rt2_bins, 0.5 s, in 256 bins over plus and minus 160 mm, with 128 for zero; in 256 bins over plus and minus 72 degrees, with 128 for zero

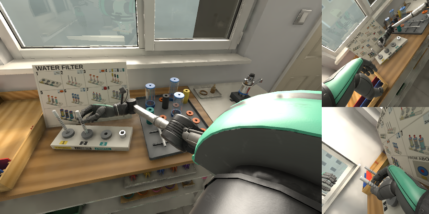R 592 -131 122, -27 96 0, 96 27 -1, 6, tips 15 36 124, 23 58 125, 5 58 125, -10 43 56, -22 42 51. L 495 155 262, -1 -1 -100, -58 81 0, 50, tips 15 -14 124, 21 -79 125, 4 -79 125, -12 -80 122, -27 -82 109. Base. Head -45 37. Camera 92 -62 543, 52 -57 -64, -71 -70 5

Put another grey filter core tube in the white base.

0 129 127 131 129 128 128 228 127 110 135 130 139 132 128 139 133 128 128 128 128 128 128 128 128 128 128 128 128 122 128 128 128 128 128 128 128 128 128 128 128 128 128 128 128 128 128 128 128 128
